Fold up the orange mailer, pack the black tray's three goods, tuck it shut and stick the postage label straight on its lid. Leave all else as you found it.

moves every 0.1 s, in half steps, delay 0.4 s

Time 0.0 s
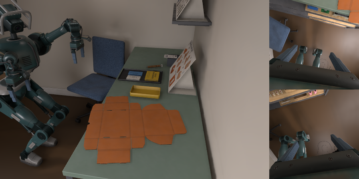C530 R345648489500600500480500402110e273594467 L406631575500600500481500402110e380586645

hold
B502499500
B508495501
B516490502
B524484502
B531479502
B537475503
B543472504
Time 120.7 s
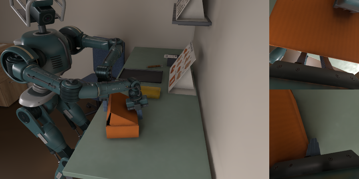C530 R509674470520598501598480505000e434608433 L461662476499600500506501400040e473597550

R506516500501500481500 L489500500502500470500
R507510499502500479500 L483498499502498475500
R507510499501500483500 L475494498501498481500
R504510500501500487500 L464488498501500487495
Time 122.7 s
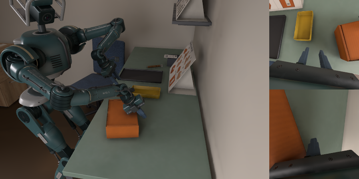C530 R516673471558581503581442505000e427610423 L477650536551585510468530410035e473575596

R456420455497500529500 L576500610524532484500e400560610
R442450430497500538500 L576500610524532484500e393548594
R433476411497500542500 L574498609524532484500e396534573
R432486404497500544500 L574498607524534484500
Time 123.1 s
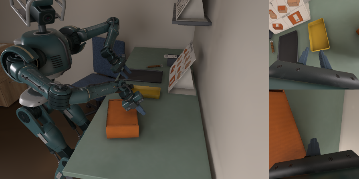C530 R514664470558581503581442505000e426606420 L493650558562578509452547426035e461581623

R435488406497498542500 L576500608523534486500
R439492412498500540500 L576500608521532485500
R446492423498500536500e483484484 L576498608521532485500e467512512
R453494435498500530500e487484490 L574500607521534485500e470508509
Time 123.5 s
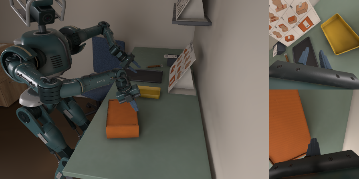C530 R502652457536593502593464505000e421596413 L509650581572569506443564448035e439591644

R470496457499500519500 L572500602521532485500e488506504
L566500595519530486500
R497500497498500504500 L559498577515526489500
L540496554510516491500
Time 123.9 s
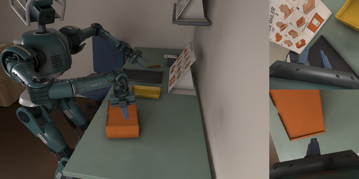C530 R489650439509600501599491506000e416593408 L525650604580560498441577474035e425596650

L527496533507510494500
L520498524506508496500
L519498523505508498500
L518500525505506498500
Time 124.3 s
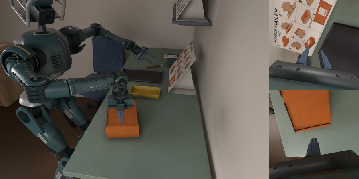C530 R485649434500600500600500506000e415592407 L538651623583554488446584498035e425596650

L518498525504508495500
L518500525504508495500
L523498533
L531498541503502499500
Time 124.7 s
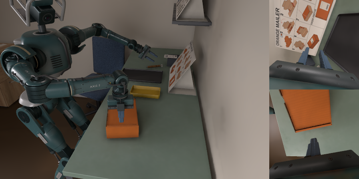C530 R485649434500600500600500506000e415592407 L543650630584552485448586505035e427595649

R500500500 L532498542
L520500526
hold
L500500500
